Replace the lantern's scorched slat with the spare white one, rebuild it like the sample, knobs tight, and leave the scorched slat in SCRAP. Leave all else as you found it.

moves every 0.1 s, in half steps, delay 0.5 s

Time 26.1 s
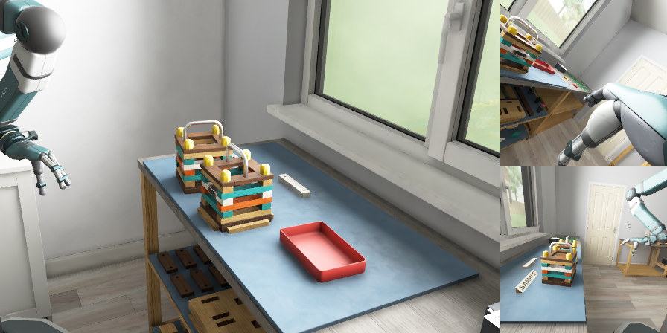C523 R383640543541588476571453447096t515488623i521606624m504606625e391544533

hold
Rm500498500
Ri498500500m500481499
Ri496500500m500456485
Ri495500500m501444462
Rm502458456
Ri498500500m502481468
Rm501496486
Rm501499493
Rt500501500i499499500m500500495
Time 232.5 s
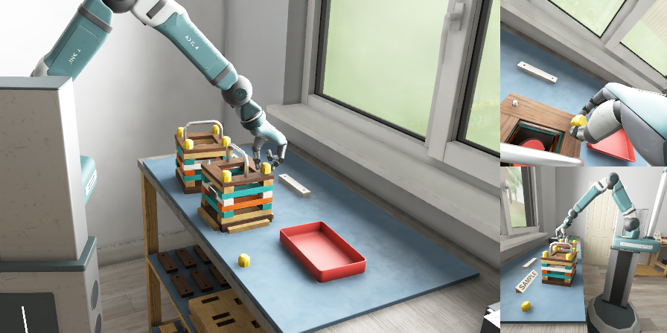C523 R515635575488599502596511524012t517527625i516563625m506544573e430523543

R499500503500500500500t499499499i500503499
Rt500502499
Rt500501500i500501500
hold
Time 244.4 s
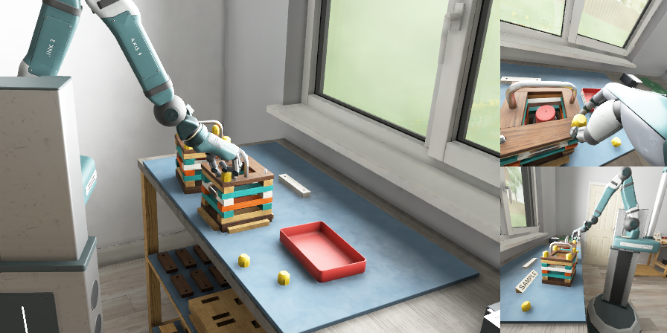C523 R489636561509592538597500477013t515526625i515566626m506543574e412513534

Rm500500497
Rt503533486m500500497
R499498498496496500500i506470486m500500497
R501496502480478502500
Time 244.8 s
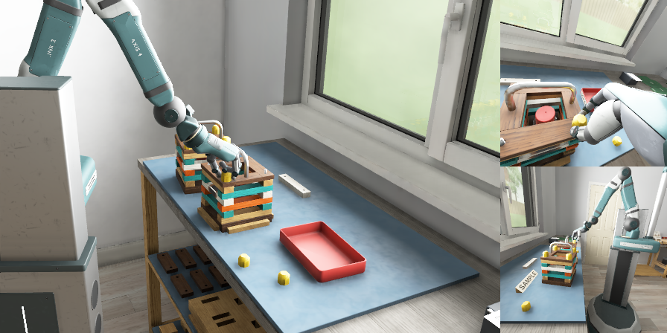C523 R489636561509592538597500476011t515527624i516563625m507543573e413513534

R503496505463458504500m500500497
R504496507458448502500
R502496508458444498500t500532487m500500497
R500496509458442494500
R500496509458440491500
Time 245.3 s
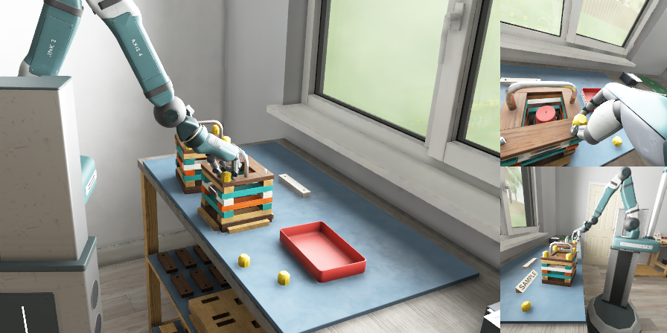C523 R489636562509592537597500478010t516528624i515563625m507543568e413513534

R498498508460440485500i506469486m500501499
R497498506462442480500t498525491i504476491
R495500507464442476500t499509498i501492498
R494500506471454477500t500499500i500501500m500499501
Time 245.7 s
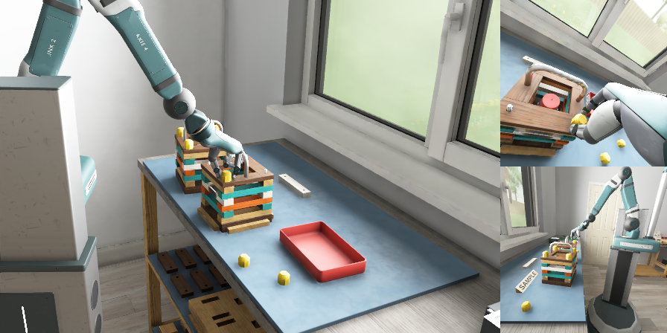C523 R489636562499599511599499512010t519528624i515563625m507544565e412513535

R502498499504504500500t500497500i500503500
R509496495539560524500t500495500i500505500
R509496491558588530500t498496500i500505500m500500502
R505498488564594522500t496500500i500496500m499500510
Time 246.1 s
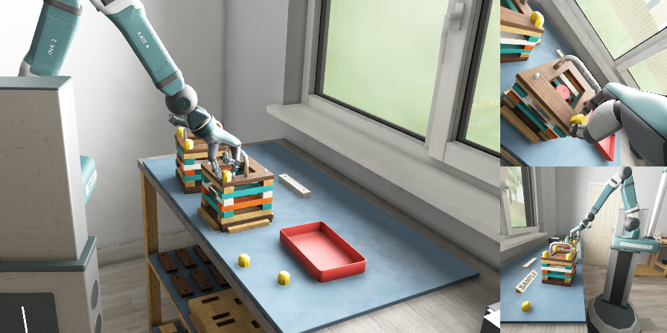C523 R489636562510598484585500553010t519529624i515563625m507544563e412512536

R499502487569594510500t497501500i500495500
R496504489563580502500i500494500
R500500496512516500500t499502500i500498500
R503498505457448501500t501513497i502487496m500501499
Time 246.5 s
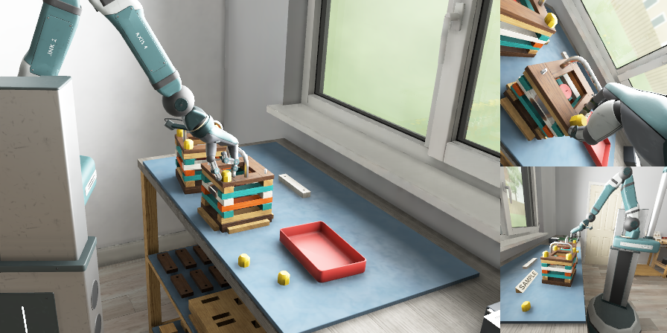C523 R489636562510598486586498551015t518525624i515566625m507543564e412512536

R501498511435414494500t502525492i504476490m500500497
R498498513434406484500t502522493i504478491m500500498
R492498511436404471500t500506499i501494499m500499501
R490500510448420467500t499497500i500504501m500500502
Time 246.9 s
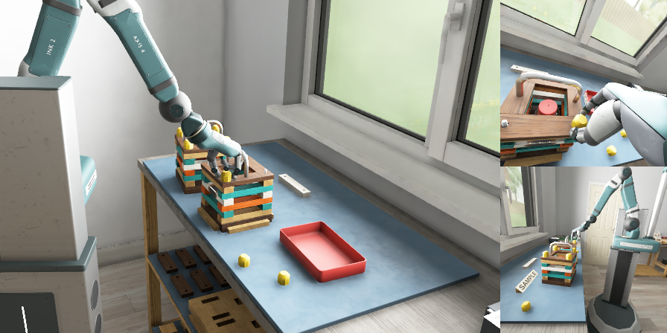C523 R489636562505595531599499486015t515524624i515565626m506543574e412512534

R497498504490484494500t498494501i499506501
R505496497534552525500t498494500
R509498491558586530500
R505500488564594522500t499507500i500493500
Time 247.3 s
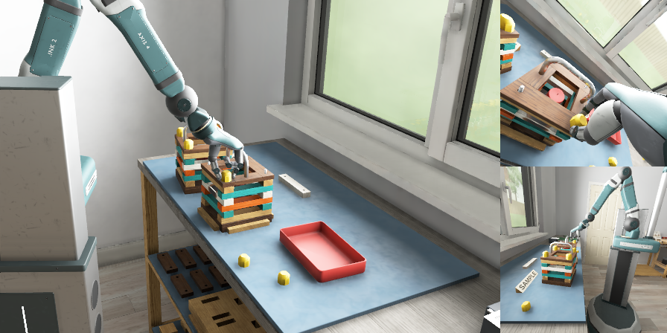C523 R489636562504600494593499538010t517527624i515562625m506543572e412513536

R499502487569594510500t500513500
R495502487563580502500t500510500i500494499
R500500496512516500500t501508498i502488496
R504498507457448501500t503518493i504476490m500500497
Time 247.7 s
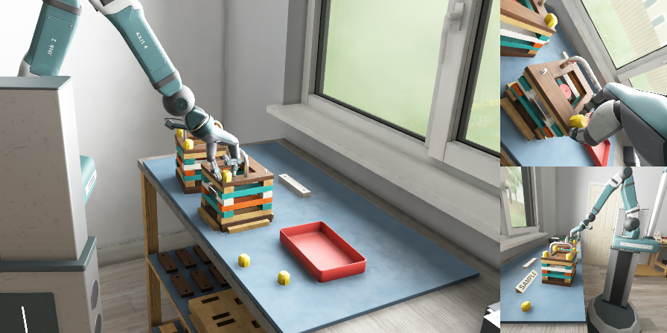C523 R489636562510598485586499551018t516522625i515567626m506543574e411512536

R502498512435414494500t502517494i504478492
R498498513434406484500t501510497i502488496m500500498
R491498512436406471500t499504500i500497500m500500501
R489500508442414465500t499499501i499503501m500500502
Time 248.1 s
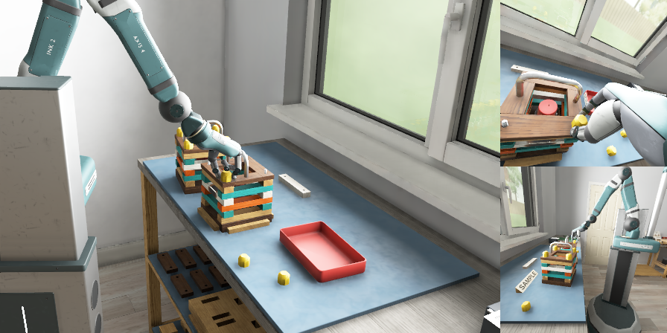C523 R489636562505595531599499486012t514527625i515565627m506543574e412512534

R492500507464446476500t499497500i500504500
R497500504488480491500t499495500i500505500
Ri500507499m500500501
R498500501500500500500t499498500i500505500
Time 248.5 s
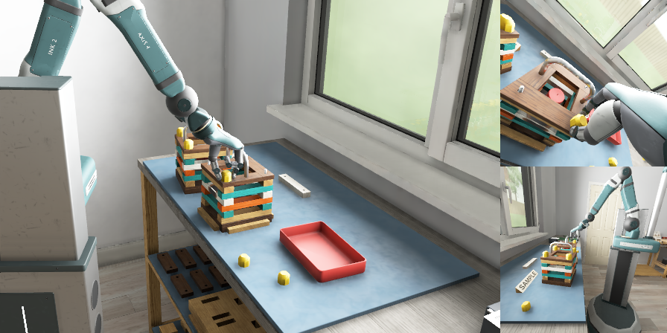C523 R489636562504600494593498538011t516527624i516562625m506544571e412513536

Rt500501500i500502500
R500500500505506504500
R505498497526538518500t500502500i500499500
R510496492548572533500
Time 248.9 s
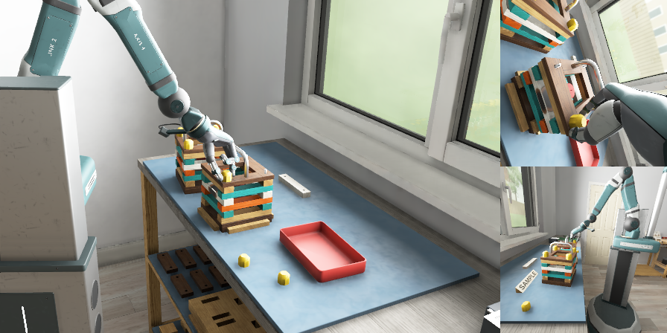C523 R489636562528592474569500573017t516523625i515566626m506544573e411512537

R508496489558590532500
R505498488564594522500t500507500i500494500
R501502486569594510500
R497504486562580500500t500506500i500493500
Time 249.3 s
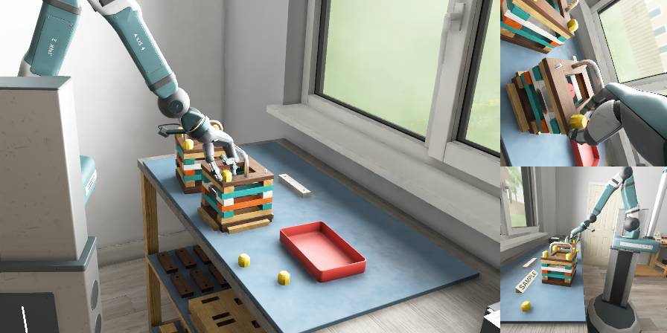C523 R489636562527593474570500571020t515522625i515571626m506544574e411512537

R500500496513516499500t500500499i500493499
R504498507457448501500t501510497i501490497
R502498512434414495500t502526491i504475490m500500497
R498498513432406485500m500500498
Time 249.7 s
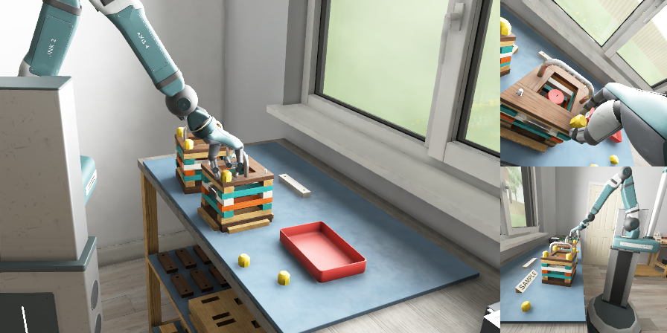C523 R489635562500600508598499518017t515524625i515569626m506544574e412512535

R492498511436406471500t500508498i501493498m500500499
R491500509448420467500t499497500i499503501m500500502
R499498503490484494500t499495500i500505501
R507496496533552523500t499494500i500507500
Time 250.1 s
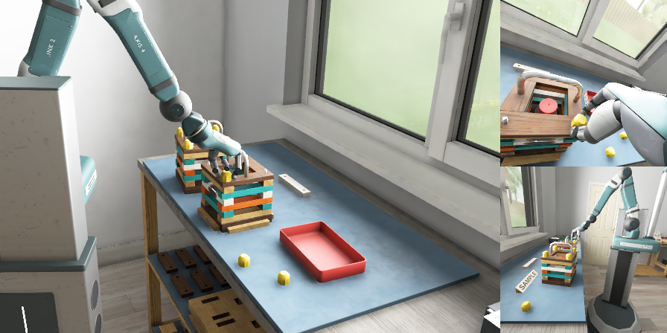C523 R489636562501598518600498503013t515526625i515564626m506544574e412512535

R507498492558586530500t499495500i500506500
R503500489564594522500t499507500i500493500
R499502487569594510500t499508500i500494500
R497502486562580500500i501492499
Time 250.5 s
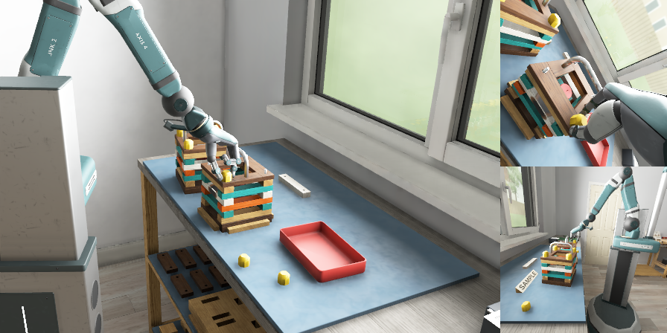C523 R489636562521595478576499565012t517527625i515564625m506544573e411512536

R500500496512516500500t501507498i501491497
R504498507457448501500t503520494i504478493m500500498
R502498512435414494500t503522493i504477492m500500497
R498498513434406484500t501516496i502484495m500500498
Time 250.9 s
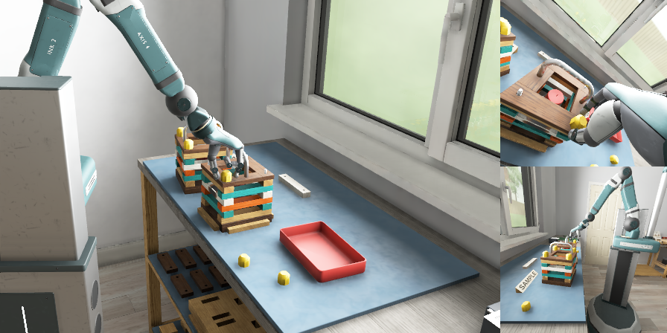C523 R489636562500600508598499518019t515522625i515569626m506544574e412512535

R491500512436406471500t500505499i499496499m500500501
R490500510446420468500t499499500i498503500m500500502
R496498502490484494500t499497500i499505500
R507498496533552523500t499495500i500505500m500500501
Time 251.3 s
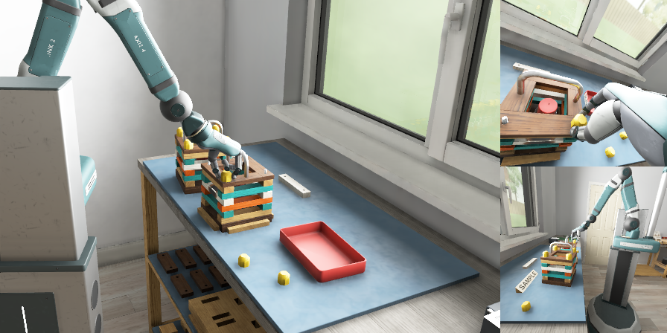C523 R489636562501598518600499503012t515527625i516563626m506544574e412512535

R509498491558586530500
R505500488565594523500t500508500i500494500
R499500487569594510500t500508500i500493500
R496502489562580500500t500508499i500493499
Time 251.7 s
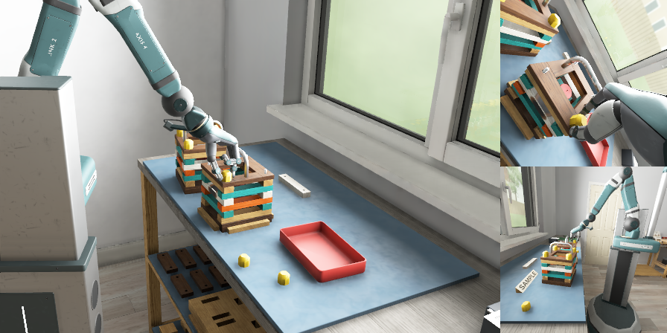C523 R489636562521595478576499565013t516526625i515564626m506544573e411512536

R500500496513516499500t501510497i501490497
R503498505458448502500t503524492i504476491m500500497
R502498512434414495500t503526490i505473489
R498498513434406484500t502520494i504480493m500500498
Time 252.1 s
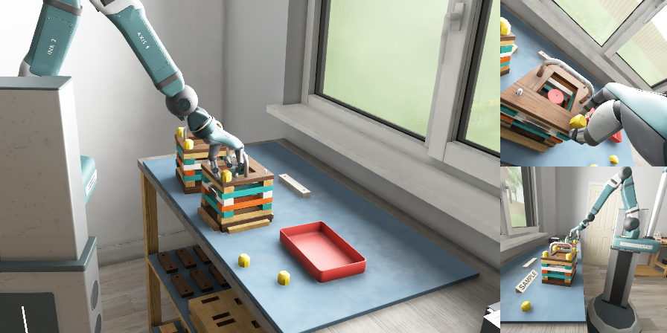C523 R489636562500600508598499518017t515523625i515568626m507544574e412512535

R492498511436404471500t500507499i501494499m500500501
R491500509446418468500t499498500i499502500m500500502
R497498504490484494500t498496500i498504500
R507498496536554524500t498495500i499506500
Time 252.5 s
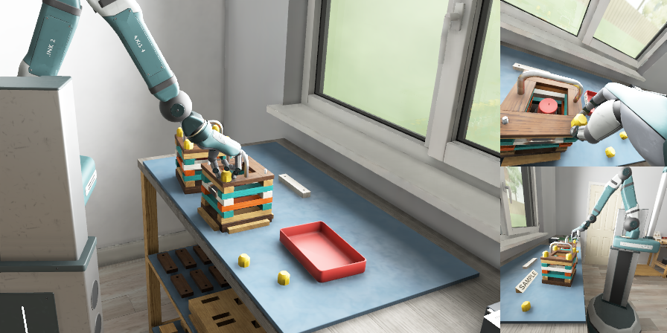C523 R489636562501598518600499503011t515528625i515564626m507544573e412512535

R509498491558586530500t499496500i500506500m500500501
R505500488564594522500t500507500i501494500
R499500487569594510500i501493500
R495502487563580502500i500493499
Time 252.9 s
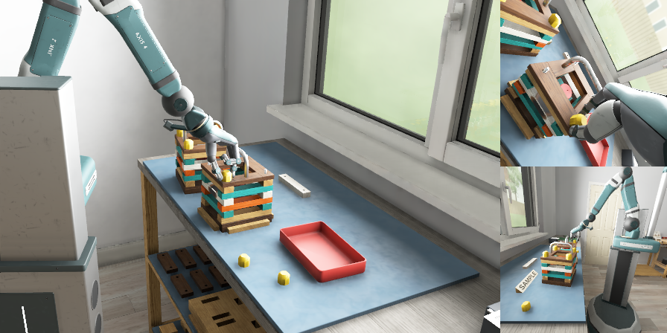C523 R489636562521595477576499565012t517527625i516564626m507544572e411512536

R500500496512516500500t501508498i501492498
R504498507457448501500t502520493i503479492m500500498
R502498512434414493500t502522493i504478492m500500497
R498498513434406484500t501516495i502484495m500500498
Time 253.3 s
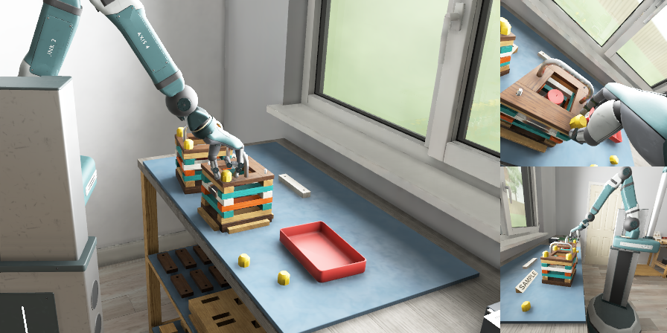C523 R489636562500600508598499518018t515523625i515569626m507544574e412512535

R492498511437406473500t500505499i500496499m500500501
R491500509446420468500t500499500i499503500m500500502
R497498504489482492500t499496500i500505500
R507498496533552523500t498495500i500506500m500500501
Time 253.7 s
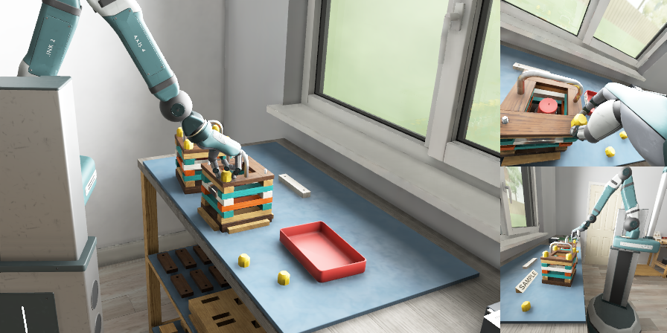C523 R489636562501598518600499503011t515528625i515564626m507544573e412512535

R509498491558588532500t499495500i500505500
R505500488565594523500t499507500i500495500
R499502487569594510500m499500501
R496502489562580500500i500494500
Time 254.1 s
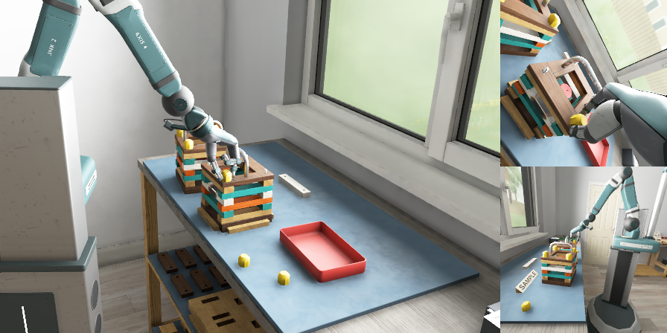C523 R489636562521595478576499565012t517527625i515565626m507544573e411512536

R501500497513516499500t500503499i500498500
R503498505457448501500t502518494i502483494m500500498
R501498511434414495500t504530488i505471488m500500497
R500498512432406485500t502527491i504475491m500500498
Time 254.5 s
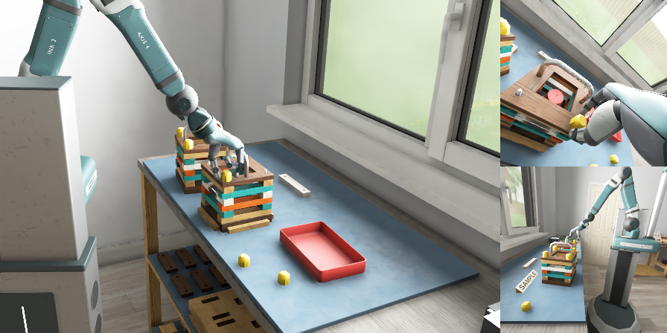C523 R489635562500600508598499518019t515523625i515569626m507544574e412512535

R494498510436404471500t499508498i501493498m500500501
R491500509441412464500t497497501i500503501m500500502
R494500506463444475500t496495500i500505500
Rt496493500i500507500
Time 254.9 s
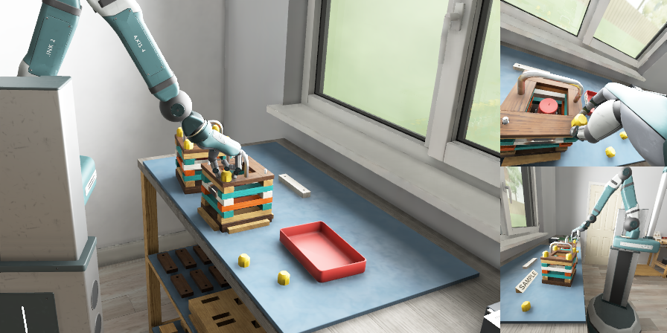C523 R489636562501598518600499503012t516528625i515565626m506544574e412512535

Rt497496499
R499500503t499499500i500503500
Ri500499500
Ri500499500
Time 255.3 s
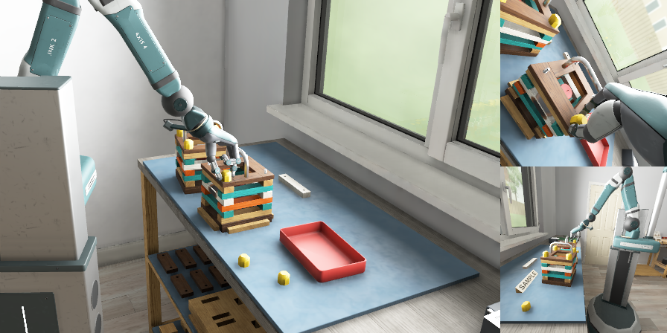C523 R489636562522595477575499566012t519528625i515565625m506544573e411512536

R504500498514520508500
R509498495538556527500
R509496491555582534500
R507498487561594528500t500501499
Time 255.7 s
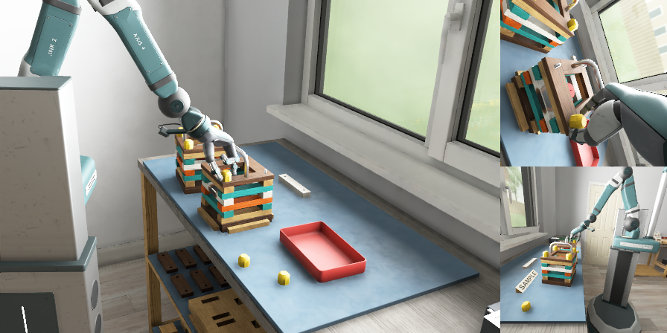C523 R489636562528592473569500572021t515522625i515571626m506544574e411512537

R502500487566594516500t500507499i500489500
R499502485571592504500
R498500492540550498500t500507500i500494500
R501498502482478501500t501507498i501492497
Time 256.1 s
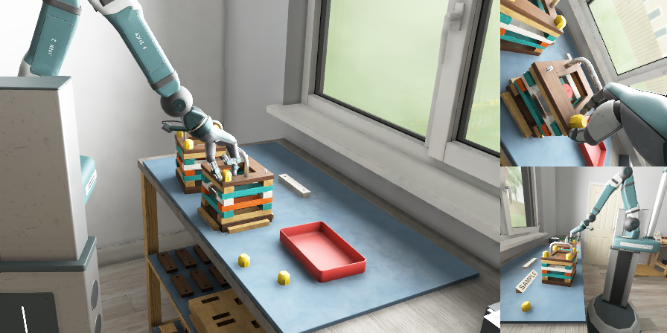C523 R489636562515597482582498558019t515523625i515570626m506544574e411512536

R503498510442428498500t502520494i503479492m500500497
R501498511432408489500t502521493i504477491
R497498511436406478500t500511497i502489497m500500499
R492500511438406466500t499500501i500502501m500500502
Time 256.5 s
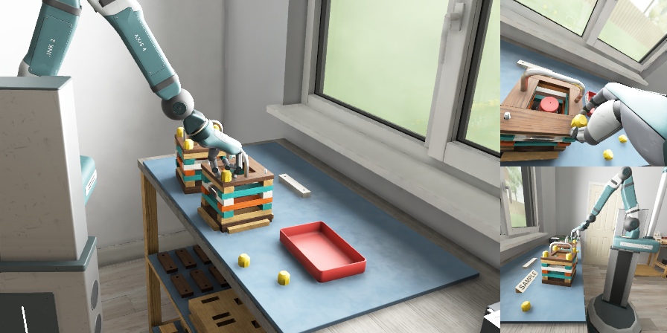C523 R489635562503596527600499491013t515526624i515564626m506544574e412512534

R494500506467448477500t498497501i500504501
R502498499515522510500t498495500i500506500
R508498493549574530500t498495499i499508499
R507498492561592528500t499498499i500505499
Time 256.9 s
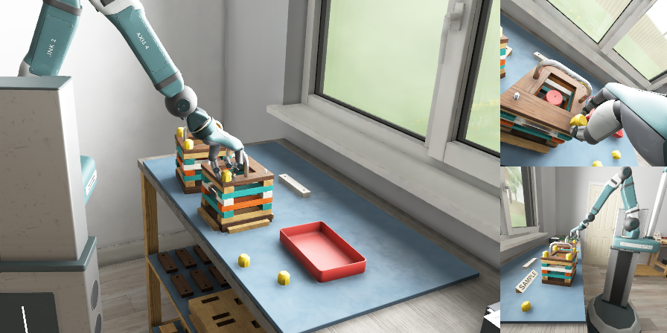C523 R489636562502600499596499530011t517527624i515563625m506544572e412512535

R501500490568594515500t499507500i500494500
R497502486571592504500t499510500i500491500
Rt501511498i501490498m500499499
R503498501482478501500t503525491i504478491m500499497
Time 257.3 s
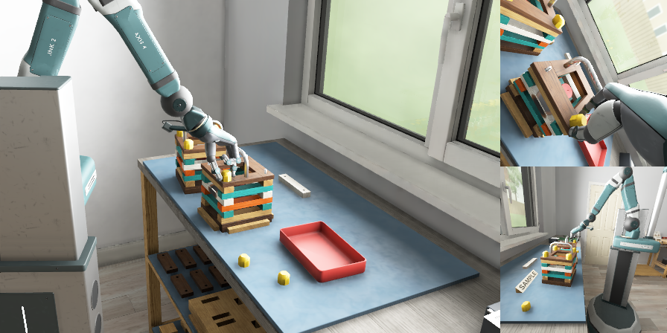C523 R489636562515597482582498558016t516525625i516566626m506544574e411512536

R505496509442426498500t505538483i507465482m500500497
R502496512432408489500t504540480i506463480m500500497
R498496513436404478500t501521493i502481493m500500499
R492498511438406466500t499499500i501501500m500500502
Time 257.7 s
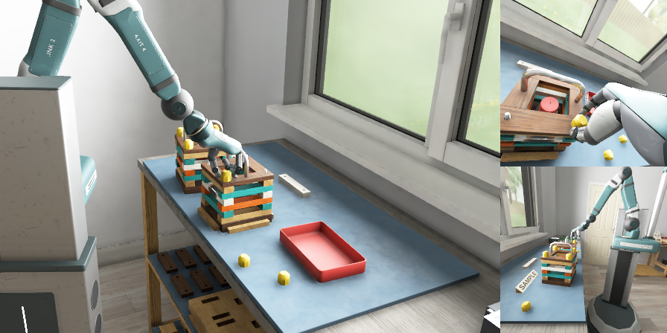C523 R489636562503596527600499491013t515527625i515566626m506544574e412512535

R497498506467448477500t499497500i500503500m500500502
R504496500514520508500t498497500i500504500m500500502
R508496493548572529500
R506498490561592528500
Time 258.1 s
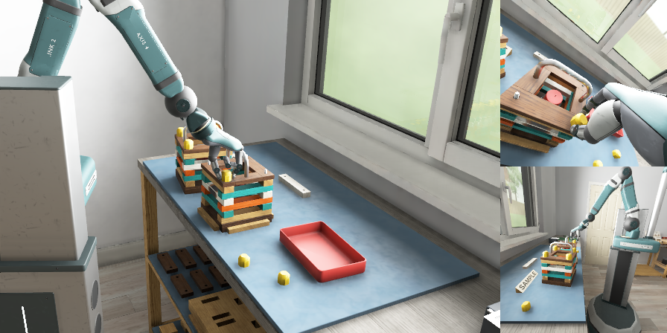C523 R489636562501600499596499529009t517530624i516563624m506544571e412512535

R503500489566594516500t500502500i500492501m500500502
R499502487571592504500t501512498i500493499m500500501
Rt502526492i502480493m500500498
R501500502482478501500t504539483i505469483
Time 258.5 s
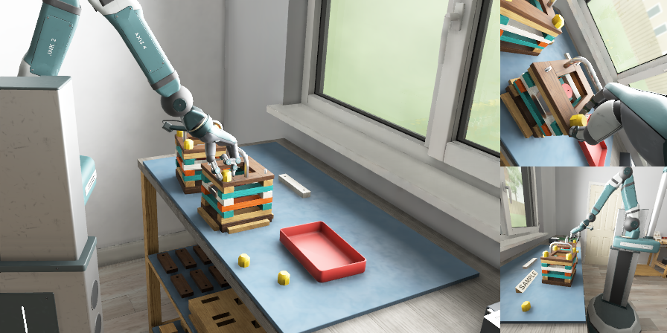C523 R489636562515597482582498557014t516526624i516566625m506544572e411512536

R503496510442426498500t505541481i506465481m500500497
R501496511432408489500t505541480i507464480m500500497
R497496511433404477500t502522493i502481493m500500499
R492498511436404467500t499500500i499500500m500500501
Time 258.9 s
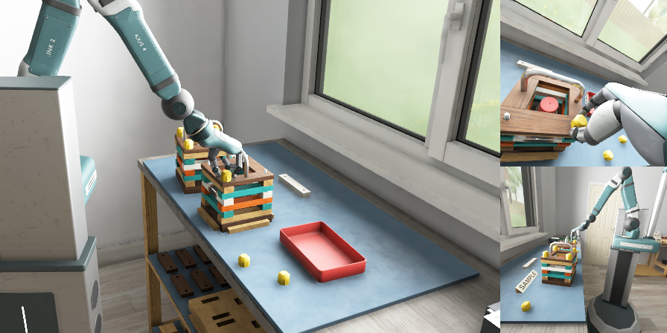C523 R489635562504596527600499492013t515526624i516564626m506544574e412512534

R497498506465446478500t499497500i500502500m500500502
R504496500512520509500i500503500
R508496493548572529500
R508498489561592528500
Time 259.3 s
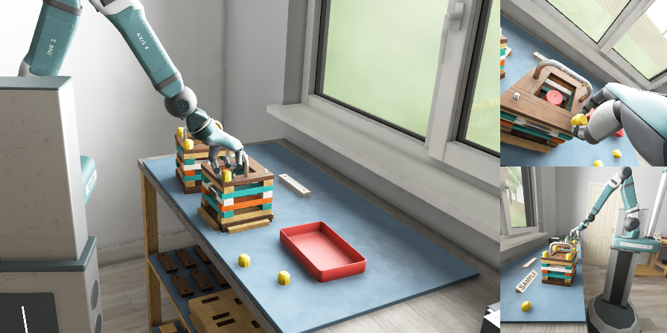C523 R489636562502600500596498529009t515529624i517563624m506544570e412512535

R503500489566594516500i500495501m500500503
R498502488571592504500t501509498i500495499m500500502
Rt503526492i503480493m500500499
R501500502482480501500t505539483i506468483m500500497
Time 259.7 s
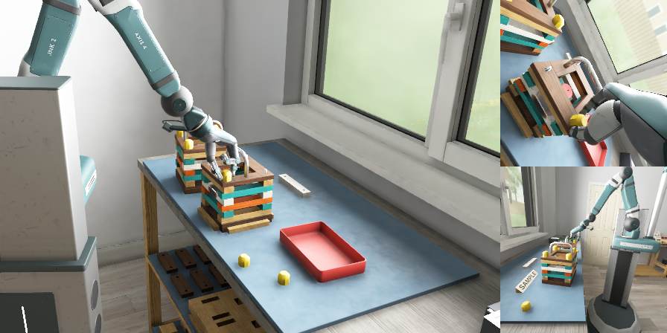C523 R489636562515597482582498557014t516526624i516566625m506544571e411512536

R503496510442426498500t505540481i506465481m500500497
R501496511432408489500t505540481i506465481m500500497
R497496511436404478500t502521493i503481493m500500499
R492498511436404467500t499500500i499500500m500500501
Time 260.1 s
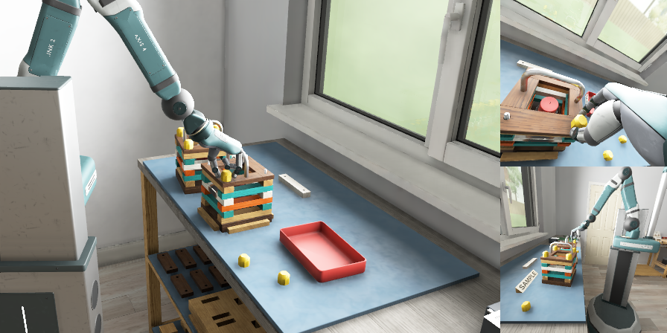C523 R489635562503596527600499492014t515525624i516565625m507544573e412512534

R497498506465446478500t499498500i500503500m500500502
R504496500512520509500t498498500i500502500
R508496493548574529500
R506498490563592527500
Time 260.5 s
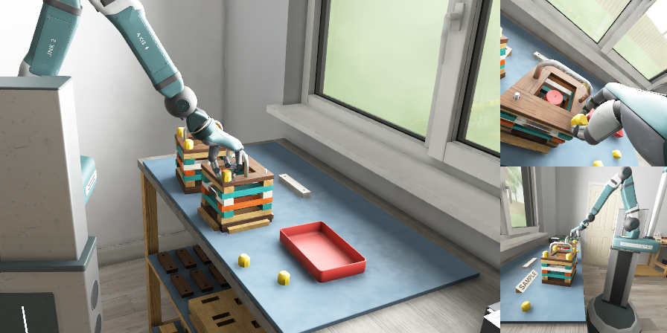C523 R489636562502600500596498529009t516529624i516563624m507544570e412512535

R502500487566594516500t500501500i499494501m500500503
R499502485571592504500t502516496i501489497m500500501
R498502492541552500500t504532489i504475490m500500498
R501500502483478502500t506542480i507465480
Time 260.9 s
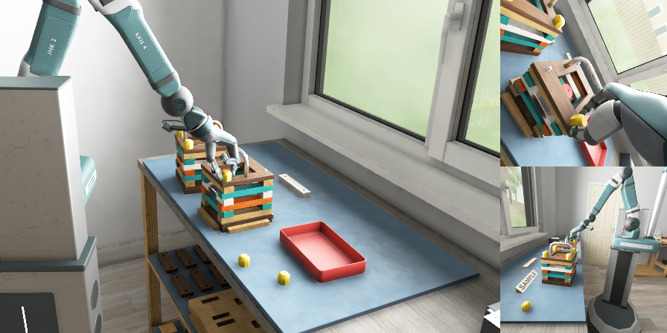C523 R489636562515597481582499558014t516525624i516566624m507544571e411512536

R503496510442426498500t505537483i505468483m500500497
R502496512432408489500t505538483i504466482m500500497
R498496513436404478500t502520493i503482493m500500499
R492498511438404466500t499500500i501500501m500500501
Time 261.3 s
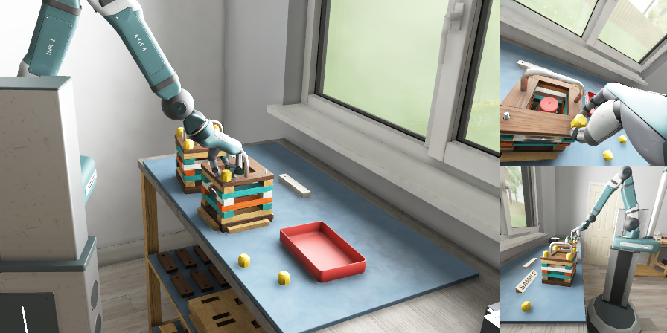C523 R489635562504596527600499492013t515526624i515564625m507544573e412512534

R491500509452426467500t499498500i501503501m500500502
R496500505477464483500i500503500
R499500503494490497500
hold
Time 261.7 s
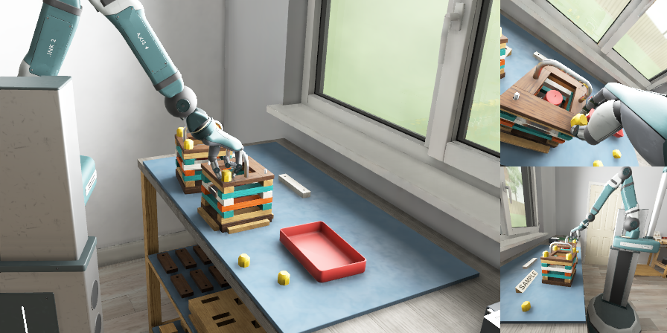C523 R489636562502600500596499529009t516529624i516563624m507544569e412512535

Rt499501499
hold
R502498499504506503500t499502499
R505496497526538518500
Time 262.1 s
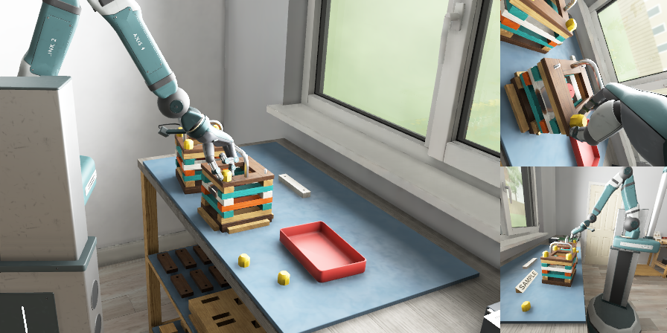C523 R489636562528592474569499572014t516526624i518566625m507544570e411512537

R510496492548572533500t499503499
R508498489559590534500
R505500488564594522500t501499501i497498501m499500504
R501500486569594510500t502502500i498500500
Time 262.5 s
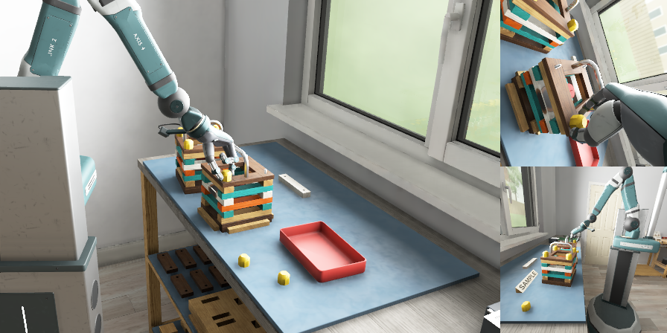C523 R489636562528592474569500572015t515525624i518566625m507544570e411512537

R497502486562580500500t503518496i500485495m500500501
R500500496512516500500t505535487i505469486m500500497
R504498507457448501500t505541481i506463480
R504496511434414493500t505539482i507464481m500500497
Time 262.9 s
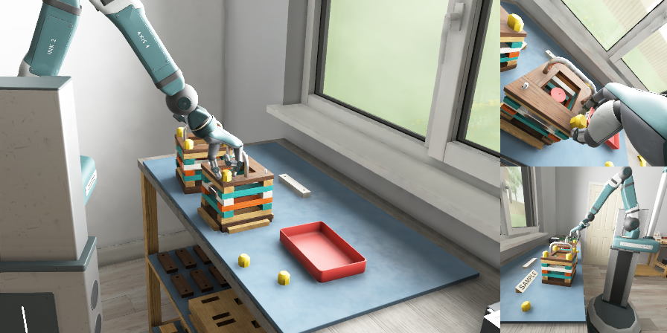C523 R489635562501600502596499526015t513525623i518566625m507544571e411512536

R500496512432404485500t503531488i505472488
R494498510434404472500t501511497i501491497m500500501
R491498509446418468500t499499500i499502500
R499496503489482492500t498498499i499503500
